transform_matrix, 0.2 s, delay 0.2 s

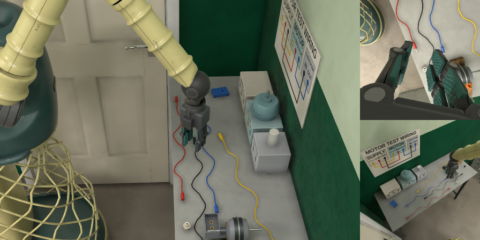R 655 -322 254, 0 -1 -100, 75 -66 1, 36. Camera 457 -1335 1323, 11 72 -69, 99 -15 0
matrix: 0.656 0.755 -0.003 0.655 0.754 -0.656 -0.011 -0.322 -0.010 0.005 -1.000 0.254; gripper: 0.036

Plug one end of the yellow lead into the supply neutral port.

matrix: 0.431 0.902 0.003 0.716 0.902 -0.431 -0.004 -0.239 -0.002 0.004 -1.000 0.195
